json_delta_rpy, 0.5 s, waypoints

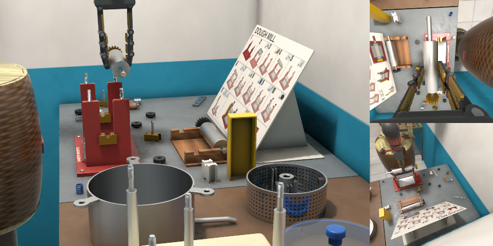R 389 -23 242, 1 0 -100, -99 10 -1, 39. Camera 126 -1412 523, 28 91 -30, 95 -30 -1

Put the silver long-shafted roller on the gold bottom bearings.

{"arm": {"position": {"x": -35.0, "y": 7.6, "z": -91.1}, "rotation": {"roll": -0.3, "pitch": 0.3, "yaw": -0.2}, "grip": 0.22}}
